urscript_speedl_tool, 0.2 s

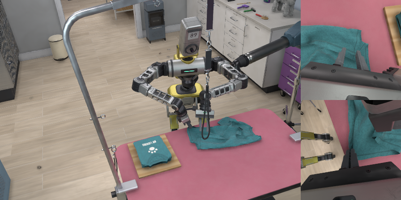R 160 1264 1495, 40 92 5, 15 -1 -99, 2. L 234 1216 1401, -10 86 -50, -99 -3 15, 31. Base. Camera 2189, -4 57 82, 100 8 0

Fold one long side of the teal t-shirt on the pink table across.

speedl(in_tool([-0.007, 0.001, -0.003, -0.06, 0.60, 0.13]), a=5) # right
rq_move(252) # right
speedl(in_tool([0.000, 0.000, 0.000, 0.00, 0.00, 0.00]), a=5) # left
rq_move(183) # left
set_base([0.000, 0.000, 0.00])
